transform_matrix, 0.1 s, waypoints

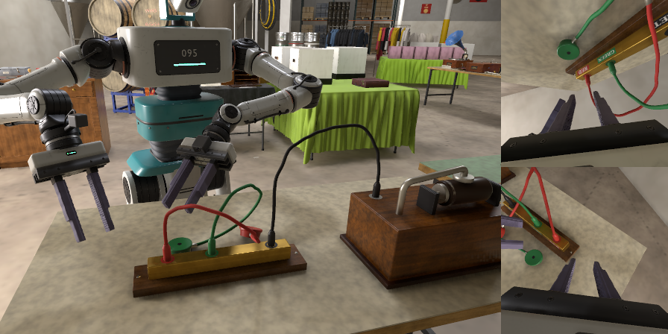R 510 -354 922, 49 12 -87, 24 -97 0, 44. L 519 -186 941, 48 -70 -53, 83 56 1, 44. Base. Camera 1171 -403 1280, -80 48 -35, 51 86 1
right matrix: 0.840 0.241 0.486 0.510 0.209 -0.971 0.119 -0.354 0.501 0.002 -0.866 0.922; gripper: 0.044
left matrix: -0.289 0.829 0.478 0.519 0.450 0.559 -0.697 -0.186 -0.845 0.014 -0.535 0.941; gripper: 0.044
base: 0.000 0.000 0.000

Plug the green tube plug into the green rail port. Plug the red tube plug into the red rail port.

right matrix: 0.839 0.244 0.487 0.510 0.210 -0.970 0.123 -0.355 0.502 -0.001 -0.865 0.922
left matrix: -0.295 0.825 0.481 0.508 0.453 0.564 -0.690 -0.195 -0.841 0.014 -0.541 0.966
base: -0.001 0.000 0.000
